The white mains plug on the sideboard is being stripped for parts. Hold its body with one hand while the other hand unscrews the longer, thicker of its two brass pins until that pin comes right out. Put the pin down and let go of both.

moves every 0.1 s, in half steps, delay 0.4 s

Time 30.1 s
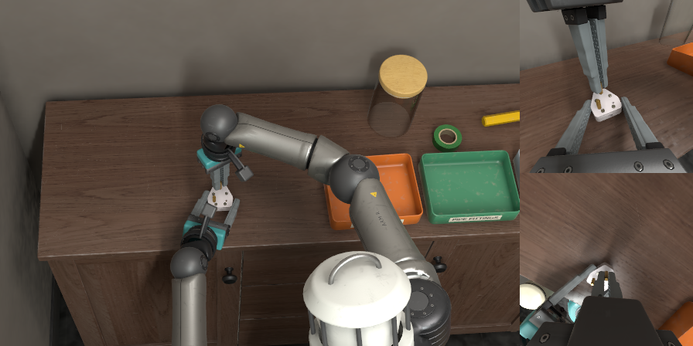C561 R493898466500600500585500553007e554837437 L495905462525547585596500472055e485874344

hold
hold
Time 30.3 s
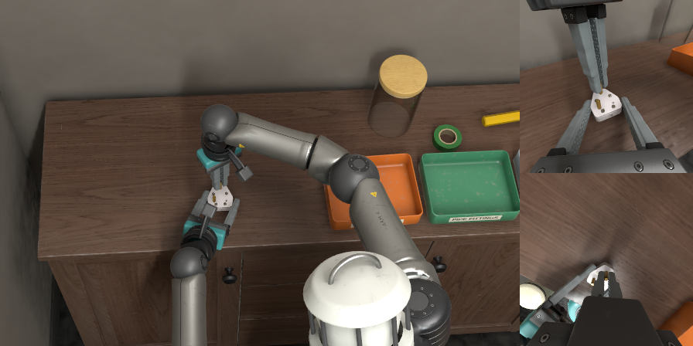C561 R493897466500600500585500553007e554837437 L495905462525547585596500472055e485874344

R507490502501500502500
R512480505505500503500
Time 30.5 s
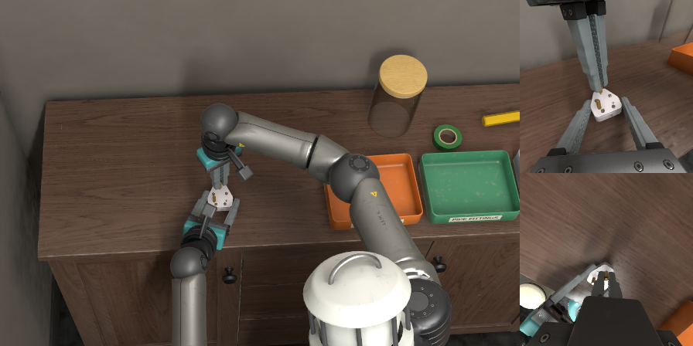C561 R493897466500600500585500553007e554837437 L495905462525547585596500472055e485874344

R525478510515502508500
R536484511523504514500
R542492511529502517500
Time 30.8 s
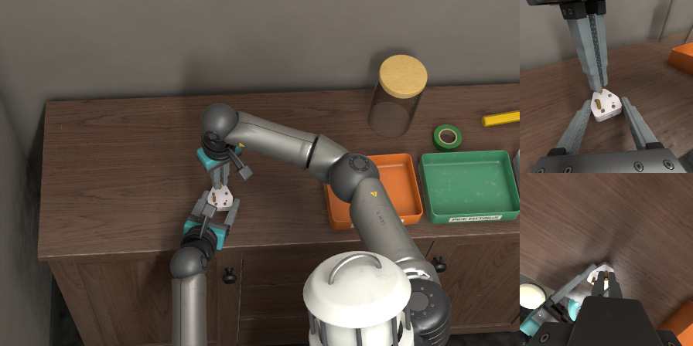C561 R493897466500600500585500553007e554837437 L495905462525547585596500472055e485874344

R542498511529502517500
R542506511527502516500
